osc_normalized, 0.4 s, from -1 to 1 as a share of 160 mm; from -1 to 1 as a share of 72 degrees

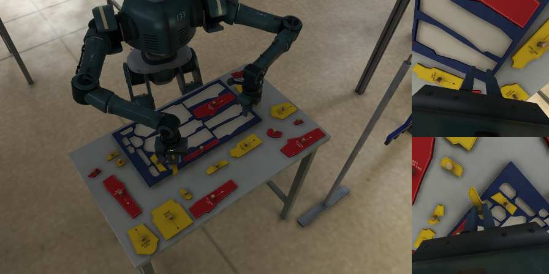R 539 -112 874, 1 0 -100, -37 -93 -1, 13. L 395 246 861, 0 0 -100, -52 85 0, 24. Base. Camera 1269 -252 1998, -57 21 -80, 34 94 0

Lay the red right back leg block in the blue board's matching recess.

[-0.257, -0.256, 0.002, -0.001, 0.000, 0.147, 1.00, 0.495, 0.451, 0.000, 0.001, 0.005, 0.054, 0.57, 0.000, 0.000, 0.000]
